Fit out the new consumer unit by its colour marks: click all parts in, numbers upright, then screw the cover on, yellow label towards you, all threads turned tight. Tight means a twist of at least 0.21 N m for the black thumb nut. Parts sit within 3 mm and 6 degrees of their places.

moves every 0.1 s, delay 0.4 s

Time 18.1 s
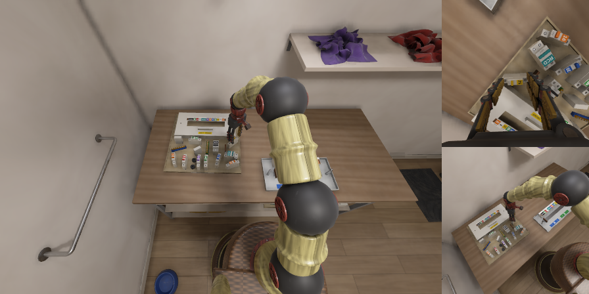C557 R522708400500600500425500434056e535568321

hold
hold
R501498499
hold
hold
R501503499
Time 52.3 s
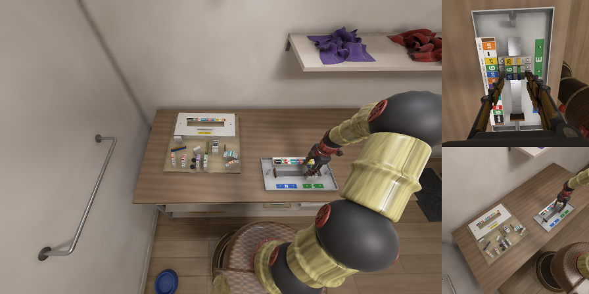C557 R619715352500600499501499400056e585560300

R482480501500506500500
R466475502500511500500
R451480502500516500500
R439488504500521500500
R433496504500523500500
R430500504500524501500
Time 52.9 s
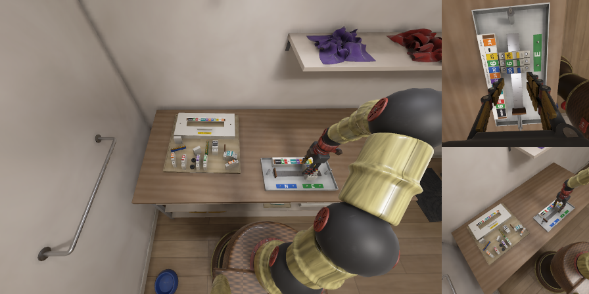C557 R612709352500600499493500400056e580555297

R430499505500524501500
R430499505500524501500
R430499504500524501500
R430500504500524501500
R431500505501524501500
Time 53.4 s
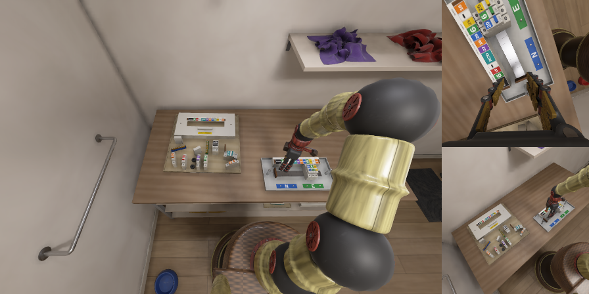C557 R579706355501600500454500411056e563551296

R431501505501524502500
R432502505500524502500
R437502504500522502500
R445502504500519501500
R460501502500514501500
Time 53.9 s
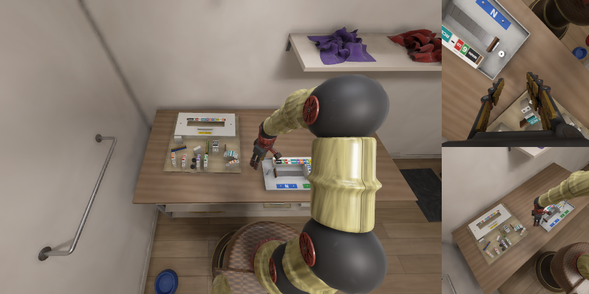C557 R547706358502600500424501435056e549550297

R475500501500509502500
R489499500501505502500
hold
hold
Re498501509
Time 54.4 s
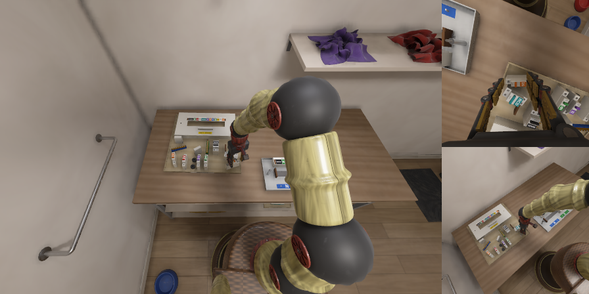C557 R520708360501600500407501464056e535553299

hold
hold
R501503499
R501508499
R501514499
